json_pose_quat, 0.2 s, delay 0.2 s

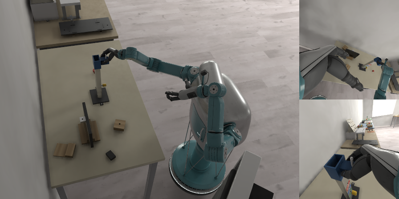R 667 -492 349, 76 -1 -65, -1 -100 0, 30, tips 14 23 124, 21 67 126, 4 68 125. L 391 30 577, 9 -90 -43, -88 -28 38, 96, tips 15 12 123, 21 -106 124, 4 -106 125. Base. Camera 888 874 1596, -25 -60 -76, -95 30 9
{"right": {"position": [0.667, -0.492, 0.349], "rotation": [0.003, 0.908, -0.004, 0.418], "gripper": 0.030, "thumb": [0.014, 0.023, 0.124], "index": [0.021, 0.067, 0.126], "middle": [0.004, 0.068, 0.125]}, "left": {"position": [0.391, 0.030, 0.577], "rotation": [0.435, 0.737, -0.415, 0.309], "gripper": 0.096, "thumb": [0.015, 0.012, 0.123], "index": [0.021, -0.106, 0.124], "middle": [0.004, -0.106, 0.125]}, "base": [0.000, 0.000, 0.000]}

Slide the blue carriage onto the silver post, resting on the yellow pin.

{"right": {"position": [0.667, -0.493, 0.336], "rotation": [0.003, 0.908, -0.004, 0.419], "gripper": 0.015, "thumb": [0.019, 0.057, 0.112], "index": [0.020, 0.042, 0.117], "middle": [0.004, 0.058, 0.121]}, "left": {"position": [0.390, 0.030, 0.577]}}
